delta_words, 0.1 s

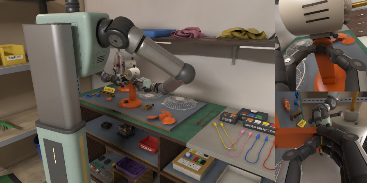R -24 411 1429, -77 0 63, -4 -100 -4, 0, tips 0 -8 144, 23 1 143, 0 8 146, -23 6 147. L -73 411 1483, 81 -2 -59, -56 26 -78, 14, tips 0 17 144, 23 -87 142, 0 -15 146, -23 -87 142. Base. Camera 1369, -1 31 95, 100 2 0

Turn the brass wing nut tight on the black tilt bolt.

R right 1 up 5 away 1 tipnear 20 ccw 1 tipleft 17t500512494i500501500m500490495r500492496 L right 0 tipaway 0 close 14t500473486i500498498m500542473r500498498 B500500500
